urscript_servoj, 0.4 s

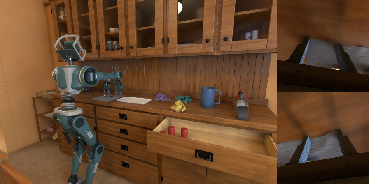R joints 87 9 -102 55 -85 78 45, 577 -58 198, 0 0 -100, 1 -100 0, 58. L joints 82 23 -91 67 85 -83 -136, 566 139 199, 0 0 -100, 0 -100 0, 58. Torso joints 437. Base. Camera -770 -1289 599, 80 56 -20, 57 -82 -3
servoj([1.5173, 0.1528, -1.7774, 0.9611, -1.4900, 1.3616, 0.7941]) # right
rq_move(121) # right
servoj([1.4281, 0.4094, -1.5914, 1.1764, 1.4824, -1.4460, -2.3652]) # left
rq_move(120) # left
set_torso([0.437])
set_base([0.000, 0.000, 0.0000])

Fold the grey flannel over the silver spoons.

servoj([1.5081, 0.1460, -1.7778, 0.9438, -1.4892, 1.3582, 0.7837]) # right
servoj([1.4205, 0.4050, -1.5941, 1.1703, 1.4754, -1.4376, -2.3657]) # left
